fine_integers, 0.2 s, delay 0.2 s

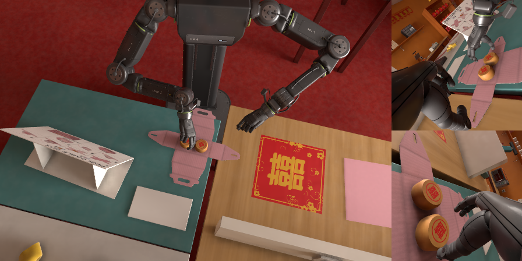R 460 -80 53, 22 -23 -95, 89 45 10, 67, tips 13 0 105, 20 79 105, 5 79 105, -8 34 55, -18 33 50. L 431 158 136, 17 -26 -95, -50 81 -31, 23, tips 13 -15 90, 14 -64 91, 5 -37 63, -8 -34 56, -18 -33 50. Base. Camera 1036 -88 1332, -44 3 -90, -2 100 5
46006,-7990,5298,14949,23985,-1069,6669,1283,-43,10480,1979,7855,10537,530,7917,10520,-805,3405,5547,-1756,3318,4968,43146,15804,13562,-8345,29011,-4625,2324,1299,-1459,9014,1360,-6429,9112,520,-3658,6266,-835,-3369,5591,-1750,-3264,5033,0,0,0

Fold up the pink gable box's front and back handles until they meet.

48492,-8499,7199,14948,23993,-1085,6696,1293,-36,10482,1975,7934,10532,524,7987,10511,-807,3403,5552,-1736,3320,4978,43182,15808,13544,-8346,29014,-4617,2395,1296,-1383,9036,1344,-6466,9130,497,-3660,6301,-842,-3377,5641,-1724,-3265,5038,-6,-10,0
